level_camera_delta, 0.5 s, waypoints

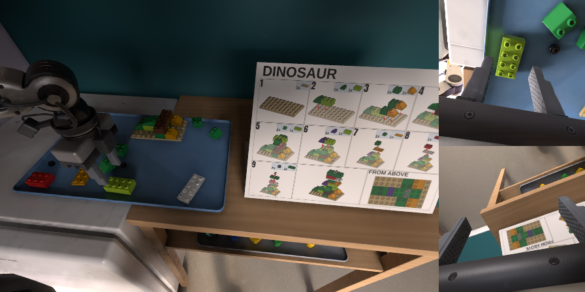R 351 200 61, 0 100 0, -97 0 26, 110. L -250 362 275, 0 100 0, 14 0 99, 45. Base. Head 15 46. Camera 433, 0 72 70, 100 0 0

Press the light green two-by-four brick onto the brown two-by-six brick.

R500500500 L500516499500500500500 B500500500
